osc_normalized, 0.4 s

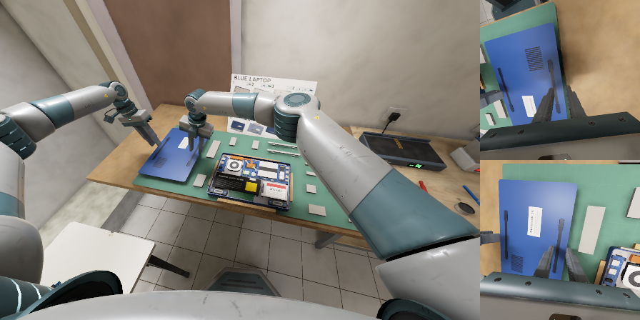R 646 255 58, 4 24 -97, -13 -96 -24, 31. L 675 465 58, -3 -24 -97, 14 96 -24, 30. Base. Camera 134 10 600, 65 5 -76, 8 -100 0

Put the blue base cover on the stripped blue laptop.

[-0.003, -0.010, 0.003, 0.000, 0.000, 0.000, 0.51, 0.003, -0.010, 0.005, 0.000, 0.000, 0.000, 0.53, 0.000, 0.000, 0.000]
